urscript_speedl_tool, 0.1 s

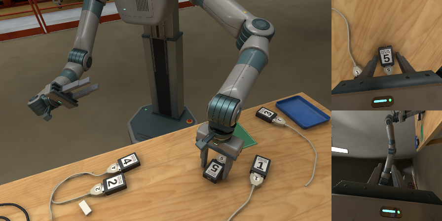R -317 437 681, 94 -33 1, 31 88 35, 36. L 119 624 408, -1 100 -1, -79 -1 61, 68. Camera 645, -5 65 75, 100 7 0

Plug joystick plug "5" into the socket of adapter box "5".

speedl(in_tool([-0.001, -0.003, -0.009, 0.00, 0.00, 0.00]), a=5) # right
rq_move(103) # right
speedl(in_tool([-0.004, -0.008, -0.069, 0.00, 0.00, 0.00]), a=5) # left
rq_move(120) # left
